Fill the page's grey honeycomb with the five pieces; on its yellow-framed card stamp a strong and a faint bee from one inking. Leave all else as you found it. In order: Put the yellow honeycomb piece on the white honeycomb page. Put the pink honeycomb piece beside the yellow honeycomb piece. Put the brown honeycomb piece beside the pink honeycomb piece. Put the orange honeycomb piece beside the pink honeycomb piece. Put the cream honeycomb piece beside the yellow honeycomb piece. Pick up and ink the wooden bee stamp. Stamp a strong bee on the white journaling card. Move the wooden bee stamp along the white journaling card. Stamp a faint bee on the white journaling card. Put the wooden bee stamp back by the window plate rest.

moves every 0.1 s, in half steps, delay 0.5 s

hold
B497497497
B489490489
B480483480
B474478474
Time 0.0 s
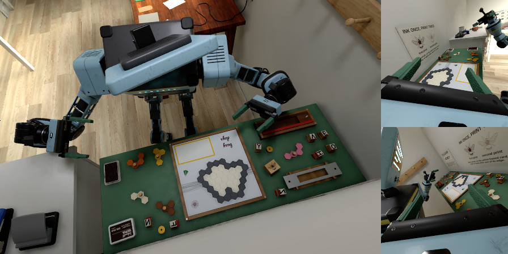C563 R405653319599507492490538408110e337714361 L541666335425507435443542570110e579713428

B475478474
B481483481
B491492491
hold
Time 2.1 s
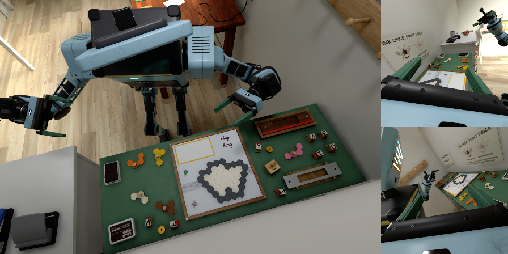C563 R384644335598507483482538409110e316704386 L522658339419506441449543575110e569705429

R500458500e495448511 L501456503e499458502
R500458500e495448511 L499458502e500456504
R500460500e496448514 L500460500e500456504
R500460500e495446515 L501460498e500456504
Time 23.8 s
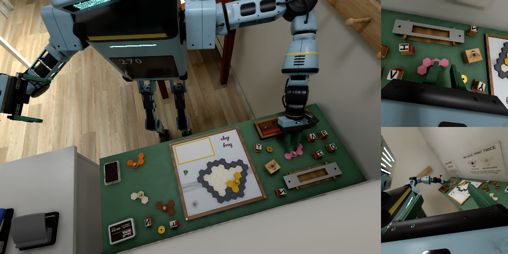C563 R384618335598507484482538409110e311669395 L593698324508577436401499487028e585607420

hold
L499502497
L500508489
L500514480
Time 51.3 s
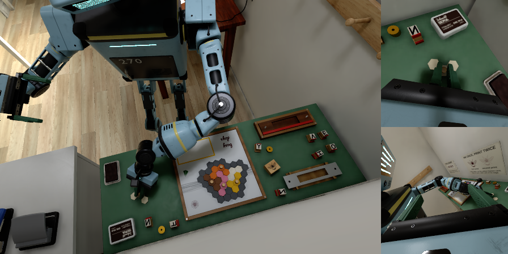C563 R384618335598507484482538409110e311669395 L435709278472576441410500543013e518649343

L591466522500472500500
L615496528500464500500
L621502528500462500500e576500530
L623504529501460498500e573496533
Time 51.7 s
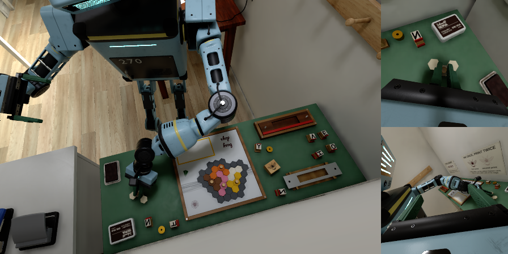C563 R384618335598507484482538409110e311669395 L435703278472576441409500542012e519645342

L623504529501460498500e569498538
L622506531501460498500e567500541
L620504530500460500500e562498541
L623506529500460500500e561498545
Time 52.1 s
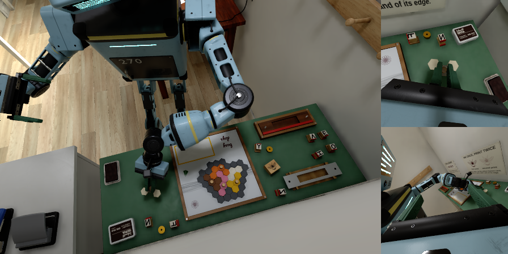C563 R384618335598507484482538409110e311669395 L453694282484576437403499525012e533641345

L621504528501460498500e558498546
L621502528501462498500e553496548
L620504530502462501500e552494550
L617500529500462500500e548492550
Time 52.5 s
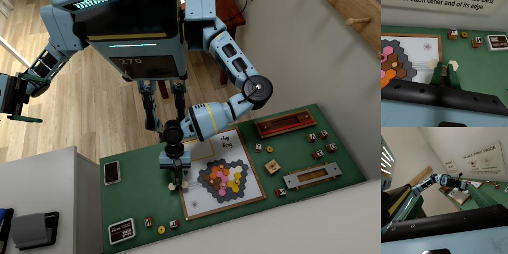C563 R384617335598507484482538409110e311668395 L479694288503576435400500496012e548641353

L613504527501464498500e540494547
L589510521500470500500e530498540
L561526515500480500500e517504525
L535534509501488498500
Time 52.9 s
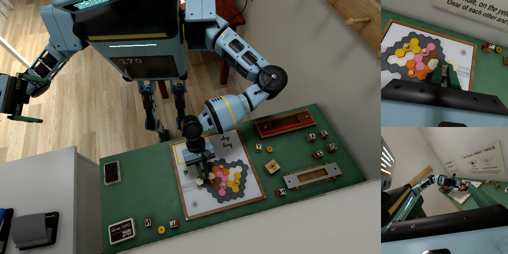C563 R384618335598507484482538409110e311669395 L505696294522576438406500467012e561640363

L514538504
L502530501
hold
hold
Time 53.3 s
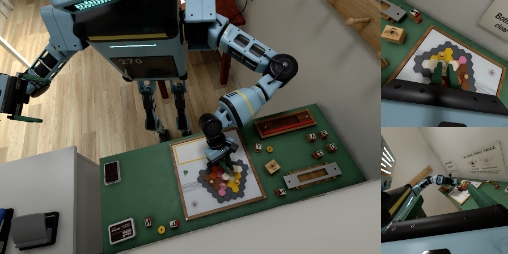C563 R384618335598507484482538409110e311669395 L528696300536576446417500444012e570639373

hold
L500504500
L500508500
L500510500
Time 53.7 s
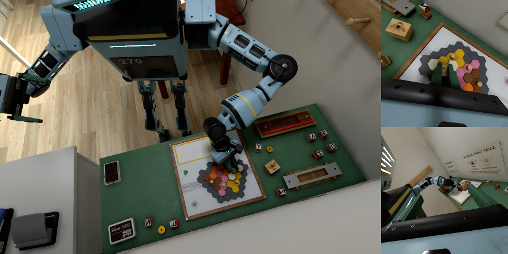C563 R384618335598507484482538409110e311669395 L533704301539576448420500440012e571641375

L500508500
L500508500
L500508500
hold
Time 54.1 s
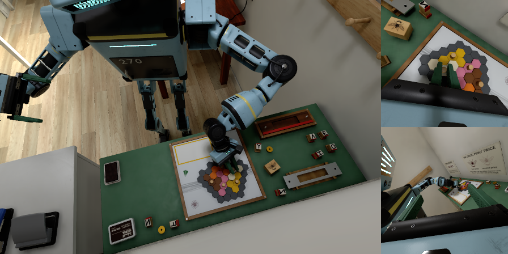C563 R384618335598507484482538409110e311669395 L533705301539576448420500440012e571641375

hold
L500502500499500502510
L500502500499500502507
L500500500500500500500
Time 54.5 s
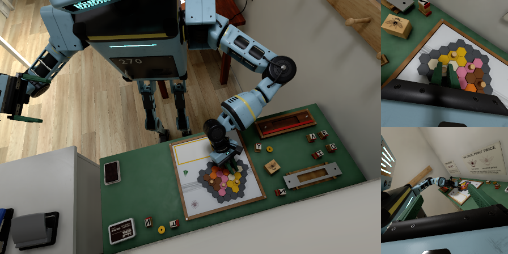C563 R384618335598507484482538409110e311669395 L533706301539576448420500440012e570642375

hold
L498488499
L500468500
L514446504500500500540
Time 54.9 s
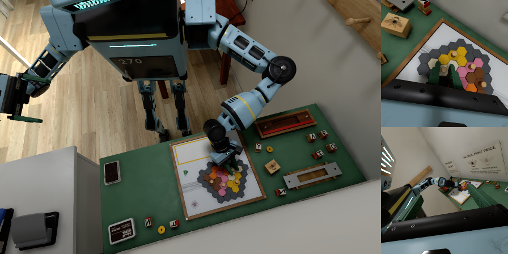C563 R384618335598507484482538409110e311669395 L533707301539576448420500440022e570642375

L535430514500502500540
L565436525500506500540
L594460536502508501533
L609490541502508501500
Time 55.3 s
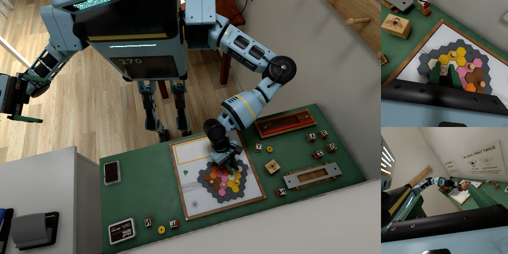C563 R384618335598507484482538409110e311669395 L533705301539576448420500440019e570642375

L609514541501508503500
L588526533501506503500
L564528524500504500500
L536520512
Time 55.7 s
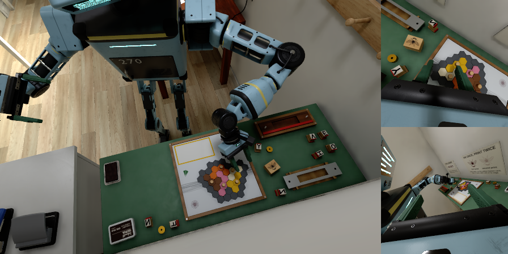C563 R384618335598507484482538409110e311669395 L543692305538576447418500442061e577636383

L514510504
L502502501
hold
hold
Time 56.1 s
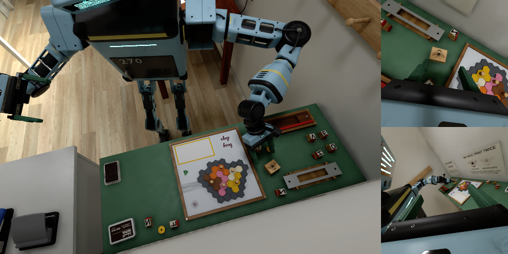C563 R384618335598507484482538409110e311669395 L564695312534577446416500446072e585632404

L507504490
L514508478
L522516466
L526524461e494504471
L519530472
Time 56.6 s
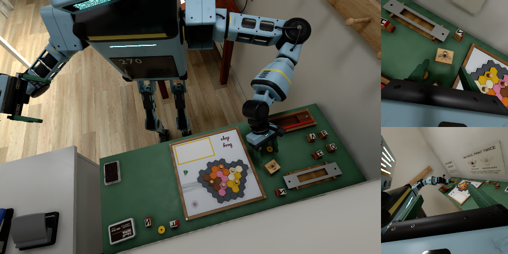C563 R384618335598507484482538409110e311669395 L567697314534577446415500447072e585631407

L513532482500500500500
L506536492
L504528495
L501516498
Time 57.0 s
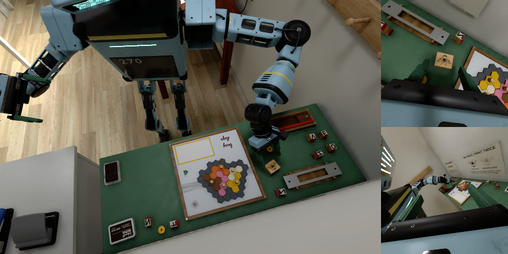C563 R384618335598507484482538409110e311669395 L570699309534577446415500447072e585632405

hold
hold
hold
L500500500500500500460
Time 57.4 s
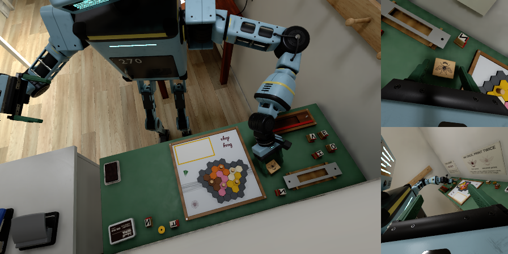C563 R384618335598507484482538409110e311669395 L573706305534577446415500447072e583634400

L500500500500500500460
L500500500500500500460
L500500500500500500460
L500500500500500500490
L500500500500500500490
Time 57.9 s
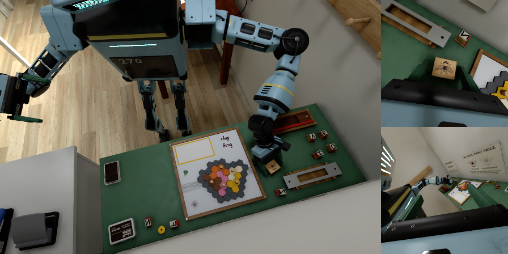C563 R384618335598507484482538409110e311669395 L573708304534577446415500447072e583634399

L500492500500500500490
L500476500
L491454500500502500500
L476436500500508500500
L448442498500516500500
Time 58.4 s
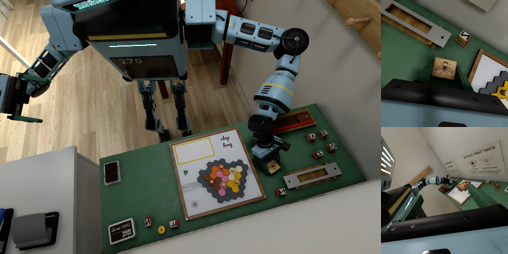C563 R384618335598507484482538409110e311669395 L573708304534577446415500447050e583634399

L419468499500524500500
L400492498500530500500
L396500497500534500500
L393500498502534501500e492502470
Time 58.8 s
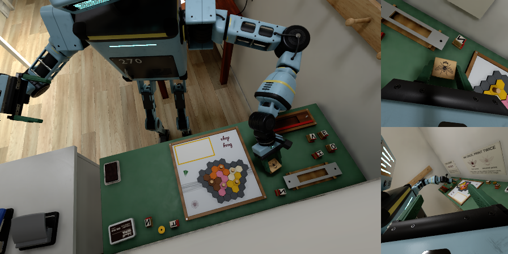C563 R384618335598507484482538409110e311669395 L572701304533577445414500448050e584633400

L393500498500534500500e491502467
L395500499500534500500e489506466
L395500499499532502500e483508459
L395500499499532502500
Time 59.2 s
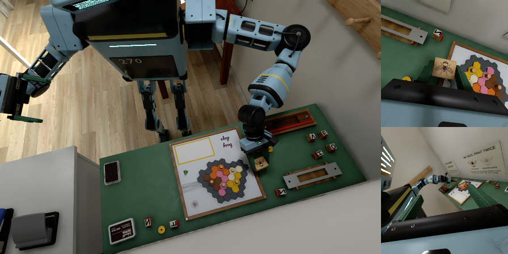C563 R384618335598507484482538409110e311669395 L554695304523577440406500465050e584632400

L395500499500532500500
L397500499500532500500
L395500499502534501500
L395500499502534501500e467506446
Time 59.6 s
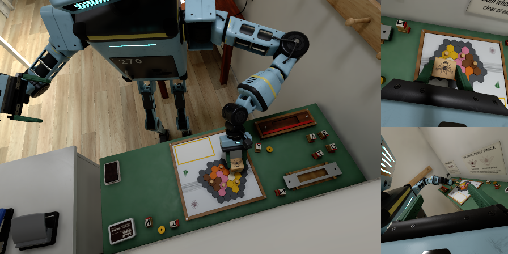C563 R384617335598507484482538409110e311669395 L531695304507577436401500490050e581633393

L395500499500532500500e464502444
L393498498499532502500e459504444
L397500499500532500500e457506445
L397500499500534500500e452506445
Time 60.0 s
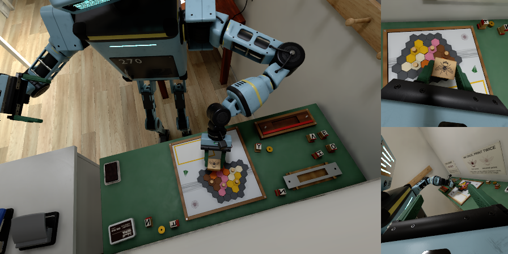C563 R384618335598507484482538409110e311669395 L509695304491577437401500514050e577636383

L395498499499534502500e448504446
L396498497499532502500e444502448
L397502499500532500500e440502449
L395500499500534500500e435500451
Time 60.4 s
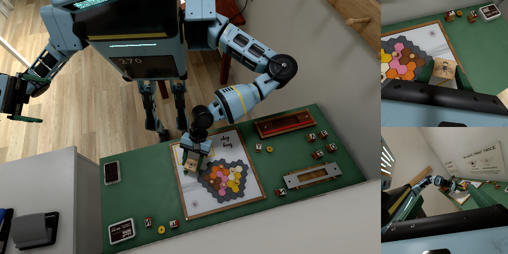C563 R384618335598507484482538409110e311668395 L486695304476577441407500537050e568637371

L395500499500534500500e431500453
L395496499499532502500e428494456
L395500499500532500500
L395500499500532500500
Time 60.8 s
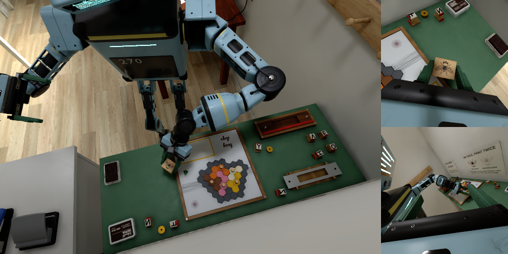C563 R384617335598507484482538409110e311669395 L463695304462577448419500559050e557638359

L395498499499532502500
L397498499499532502500e414492472
L397498499500534500500
L402500497500532500500
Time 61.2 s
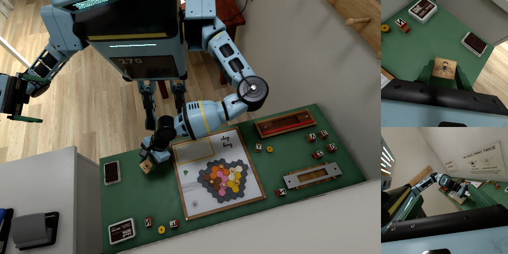C563 R384618335598507484482538409110e311668395 L440695304451577459436500577050e542638349

L408508500499528502500
L430516499499520502500
L463526499498512499500
L487524499
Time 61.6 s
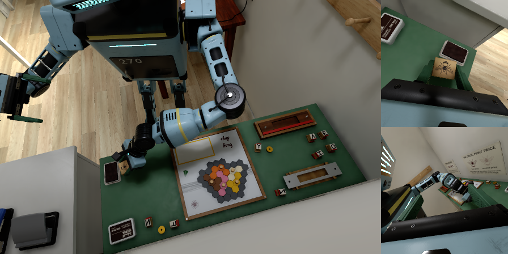C563 R384617335598507484482538409110e311669395 L417695303442577473457500590050e524637342

L498512499
L500502500
hold
hold
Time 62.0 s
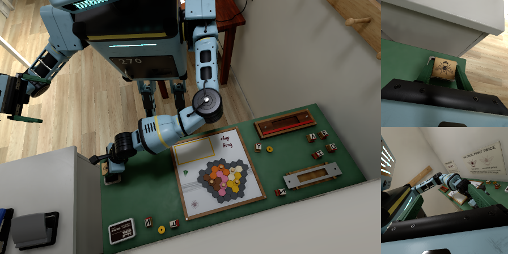C563 R384618335598507484482538409110e311669395 L400697303438577484474500597050e506639340

L501508503
L503516503
L504518502
L503514499
L500510500
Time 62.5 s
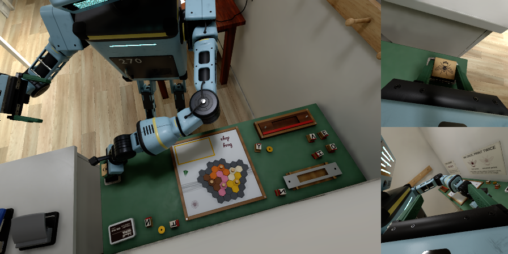C563 R384618335598507484482538409110e311668395 L399700303438577484475500597050e504642340

L500510500
hold
hold
hold
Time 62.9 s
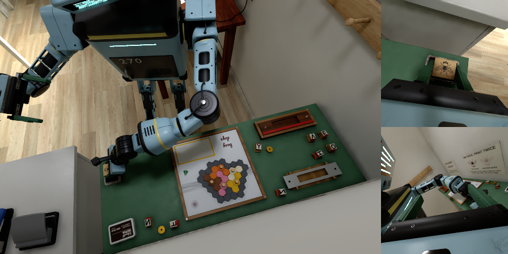C563 R384618335598507484482538409110e311669395 L400703304438577484475500597050e504643340

L502486501
L510468502
L540456509
L577464519e584470503
L605480526e607476511
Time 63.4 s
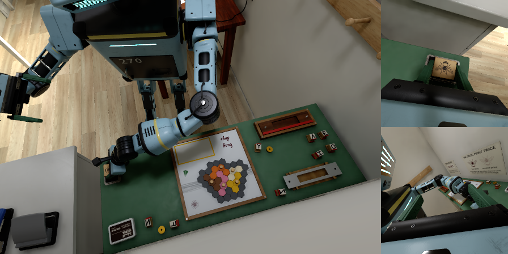C563 R384618335598507484482538409110e311668395 L400704304438577484475500597050e504644340

L618494529e616486524
L622500531e618492536
L622498531e614490545
L621502533e610492552
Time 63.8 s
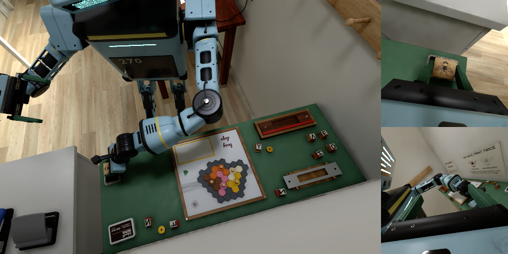C563 R384618335598507484482538409110e311669395 L403698305438577484475501597050e509640340

L621502533502500501500e606492561
L622502531e599492571
L622500531e595492580
L619500532e587492585
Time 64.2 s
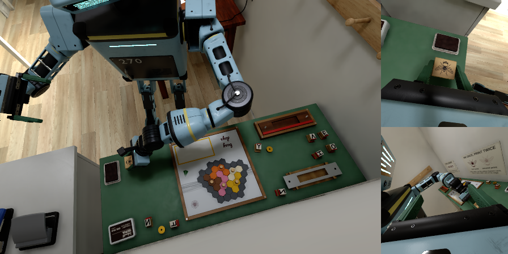C563 R384617335598507484482538409110e311668395 L427695310438577483475501597050e533637344

L622502531e578492590
L622500531
L618502531
L602510526
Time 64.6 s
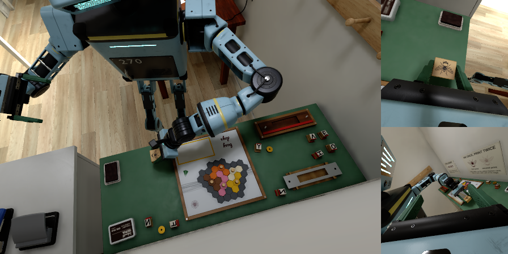C563 R384617335598507484482538409110e311669395 L454696316438577483475500597050e556635358

L581520519
L548532511
L520536505
L506526501
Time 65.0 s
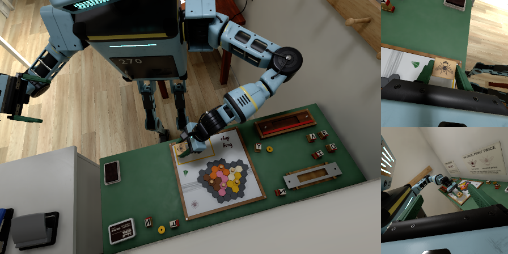C563 R384618335598507484482538409110e311669395 L480695323438577483475500597050e574633377

hold
hold
hold
L499506502
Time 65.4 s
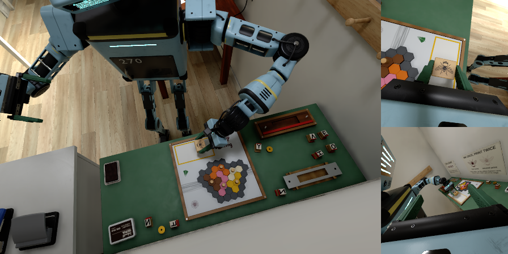C563 R384618335598507484482538409110e311669395 L497699327438577484475500597050e581633391

L498512504
L499514502
L500512500500500500513
hold
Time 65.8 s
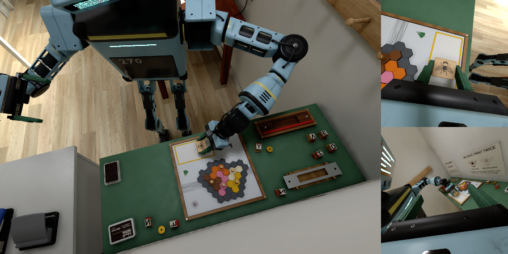C563 R384618335598507484482538409110e311669395 L498703327438577484475500597050e580634391

hold
hold
L500498500
L500488500
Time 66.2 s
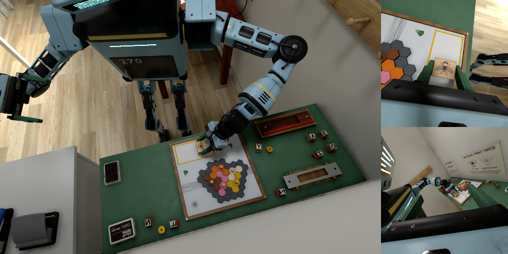C563 R384618335598507484482538409110e311669395 L498705328438577484475500597050e580635391

L498476499
L498470499
L498472499
L500482500
hold
